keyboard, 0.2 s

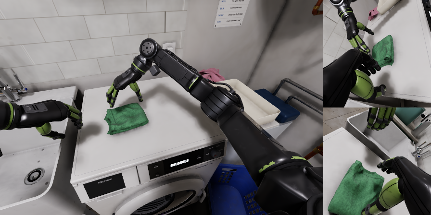R -143 365 441, -8 100 -3, -93 -8 -35, 96, tips 15 -12 123, 21 106 124, 4 106 125, -13 107 122, -28 105 102. L -282 341 273, -2 97 23, -70 15 -70, 35, tips 15 -22 124, 21 -72 125, 4 -71 125, -12 -72 122, -27 -74 109. Base. Head -18 42. Camera 1317, 0 67 74, 100 0 0

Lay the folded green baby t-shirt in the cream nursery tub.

R> d2 f1 w1 thumb 0 3 0 index 0 -2 0 middle 0 -1 0 ring 0 -1 0 little 0 -1 0
